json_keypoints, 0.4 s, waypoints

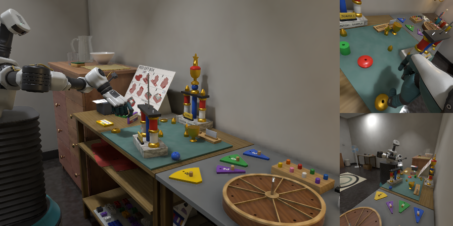R 502 -460 813, 20 8 -98, 38 -93 0, 33, tips 15 14 109, 15 80 110, 6 44 74, -10 41 65, -21 39 58. Base. Camera -128 -1699 1210, 57 78 -27, 81 -59 0
{"arm": {"points": [478.2, -469.4, 930.1, 492.1, -435.0, 812.9, 512.2, -484.1, 812.9], "thumb": [15.5, 13.9, 109.3], "index": [15.4, 80.4, 110.3], "middle": [6.2, 43.7, 74.0], "ring": [-9.7, 41.1, 64.9], "little": [-21.1, 39.4, 57.8]}, "base": [0.0, 0.0, 0.000]}

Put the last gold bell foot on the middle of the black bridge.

{"arm": {"points": [429.1, -424.7, 859.1, 480.0, -389.6, 752.8, 488.4, -442.9, 752.9], "thumb": [15.7, 13.2, 109.4], "index": [15.3, 80.7, 110.2], "middle": [6.2, 43.8, 74.2], "ring": [-9.7, 40.0, 66.2], "little": [-21.3, 39.3, 59.6]}, "base": [0.1, -0.2, 0.000]}
